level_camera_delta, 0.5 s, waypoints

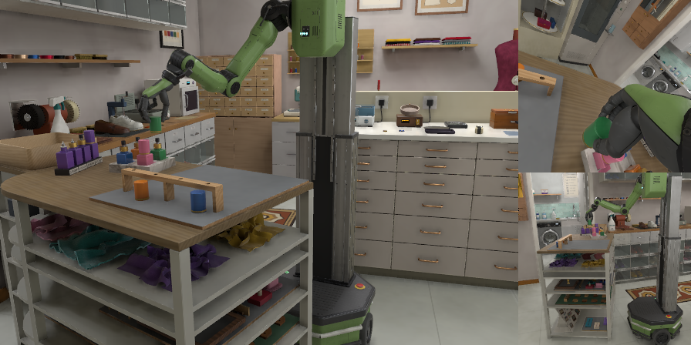R -361 171 1522, -4 100 3, -91 -2 -41, 32, tips 15 24 124, 25 71 125, 6 70 125, -10 43 56. Base. Camera 1260, 0 24 97, 100 2 0

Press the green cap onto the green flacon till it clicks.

R500500501500500500485t502526492i498485496m500487496r500500500 B500500415
